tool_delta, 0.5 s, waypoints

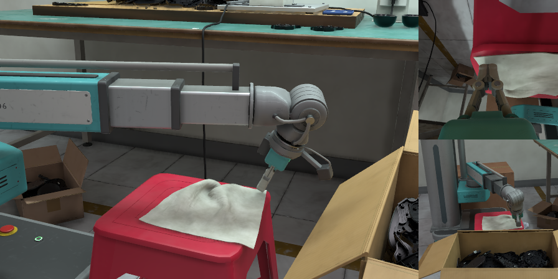R 114 384 832, -34 91 25, -37 12 -92, 0. Camera 863, 0 33 95, 100 -1 0

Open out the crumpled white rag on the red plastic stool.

R466550491548521489500
